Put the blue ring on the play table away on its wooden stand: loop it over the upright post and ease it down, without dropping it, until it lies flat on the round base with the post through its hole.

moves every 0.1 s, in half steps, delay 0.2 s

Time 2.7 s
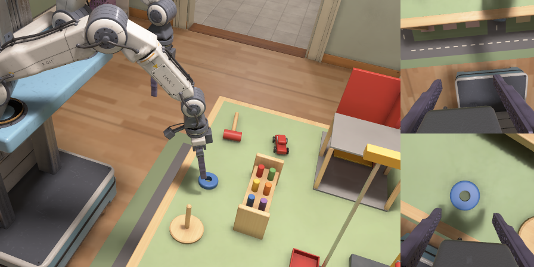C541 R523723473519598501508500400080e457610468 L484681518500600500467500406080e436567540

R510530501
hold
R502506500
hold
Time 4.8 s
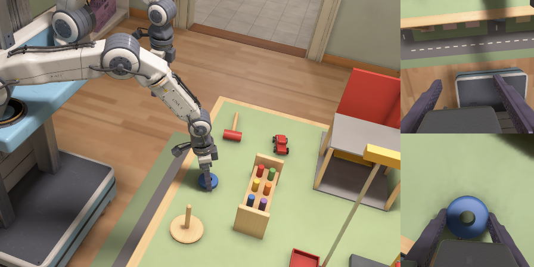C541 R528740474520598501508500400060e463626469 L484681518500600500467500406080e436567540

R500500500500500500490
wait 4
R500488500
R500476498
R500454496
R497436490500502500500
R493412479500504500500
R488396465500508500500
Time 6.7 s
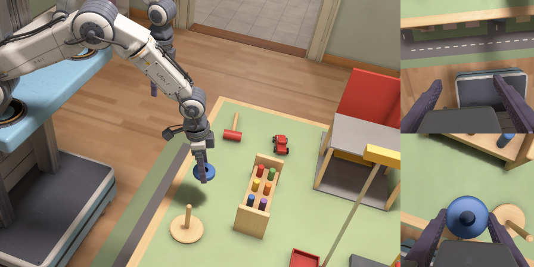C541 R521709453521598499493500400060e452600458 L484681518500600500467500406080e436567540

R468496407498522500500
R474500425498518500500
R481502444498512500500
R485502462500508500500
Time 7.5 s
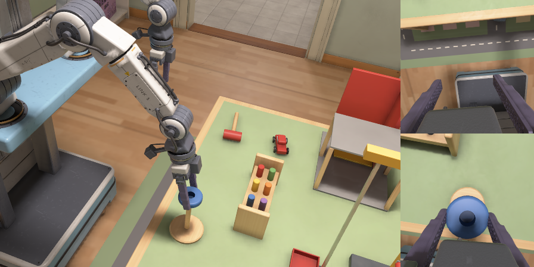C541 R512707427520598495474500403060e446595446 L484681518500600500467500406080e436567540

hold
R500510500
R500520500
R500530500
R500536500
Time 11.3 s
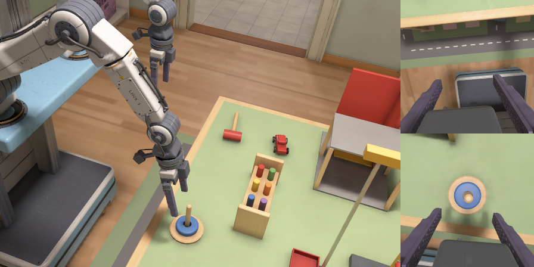C541 R504711429520598494474500404080e446595445 L484681518500600500467500406080e436567540

R482458504
hold
hold
hold
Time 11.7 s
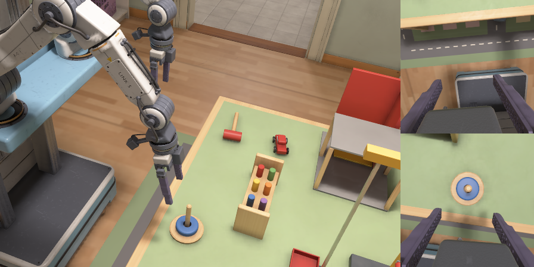C541 R501701430520598494474500404080e439587447 L484681518500600500467500406080e436567540

hold
hold
hold
hold
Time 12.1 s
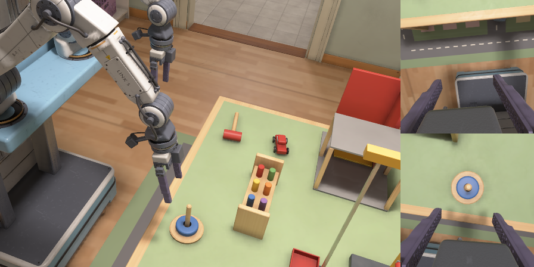C541 R500701430520598495474500404080e438586448 L484681518500600500467500406080e436567540

hold
R500498500
hold
hold
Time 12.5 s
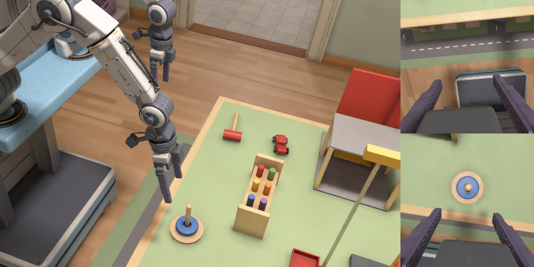C541 R500701430520598495474500404080e438586448 L484681518500600500467500406080e436567540

done
